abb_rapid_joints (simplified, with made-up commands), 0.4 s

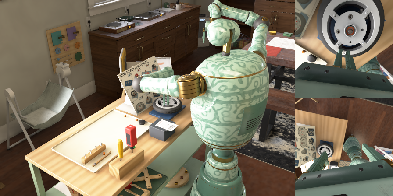R joints 141 54 -108 101 -110 133 -135, 408 -300 449, 0 0 -100, -74 -67 0, 110. L joints 81 19 -94 91 107 -99 60, 454 51 97, 0 1 -100, -70 -72 -1, 11. Torso joints 388. Base. Camera -869 1116 1050, 72 -50 -47, -58 -81 -3
T_ROB_R: MoveAbsJ [140.6,54.5,-107.6,100.6,-109.7,133.1,-135.0], v10, fine, tool0;
T_ROB_R: g_MoveTo 110.0;
T_ROB_L: MoveAbsJ [80.8,18.5,-93.8,90.6,106.8,-99.4,59.8], v10, fine, tool0;
T_ROB_L: g_MoveTo 11.4;
Set_torso [387.9];
Set_base [0.0,0.0,0.0];

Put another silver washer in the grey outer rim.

T_ROB_R: MoveAbsJ [140.6,54.5,-107.6,100.6,-109.7,133.1,-135.1], v10, fine, tool0;
T_ROB_L: MoveAbsJ [80.7,13.8,-93.8,86.1,106.7,-99.0,60.8], v80, fine, tool0;
T_ROB_L: g_MoveTo 9.3;
Set_base [0.0,-0.1,0.0];
